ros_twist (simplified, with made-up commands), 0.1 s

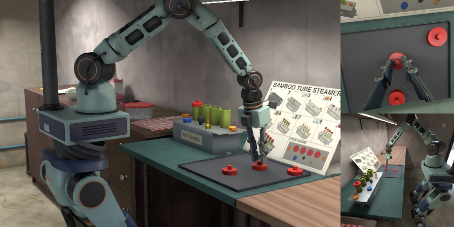R 516 -271 831, 20 3 -98, 15 -99 0, 26. Base. Camera -650 -1540 1283, 53 83 -17, 84 -54 -1

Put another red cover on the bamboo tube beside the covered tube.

twist: {linear: {x: 0.000, y: 0.000, z: 0.000}, angular: {x: 0.00, y: 0.00, z: 0.00}}
gripper: {position: 0.026}
cmd_vel: {linear: {x: 0.000, y: 0.000}, angular: {z: 0.00}}
